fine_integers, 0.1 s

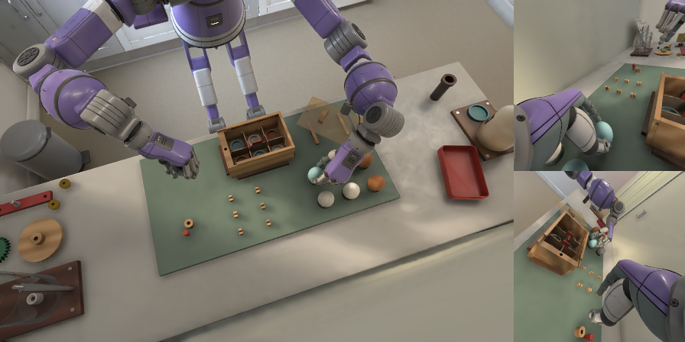R 566 -205 167, 29 -11 -95, 34 94 0, 17, tips 15 24 124, 15 69 126, 6 43 74, -10 40 66. L 629 136 60, -28 -34 -90, -77 64 0, 20, tips 15 -23 124, 16 -72 125, 6 -44 73, -10 -40 65. Base. Camera 888 -88 825, -38 8 -92, 30 95 -4
56566,-20503,16693,4901,27840,-763,1690,1486,2439,12446,1491,6912,12570,630,4346,7394,-1001,4028,6587,62860,13611,6012,11480,-24640,2667,1957,1545,-2311,12410,1558,-7160,12525,609,-4377,7326,-999,-4007,6540,0,0,0

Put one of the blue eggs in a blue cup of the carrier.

56567,-20505,16695,4900,27839,-763,1716,1496,2419,12470,1470,6897,12567,621,4335,7367,-1004,4028,6598,62849,13602,5990,11476,-24638,2663,379,1563,-3323,12251,1641,-5901,12246,609,-4377,7026,-1000,-4008,6286,2,0,0
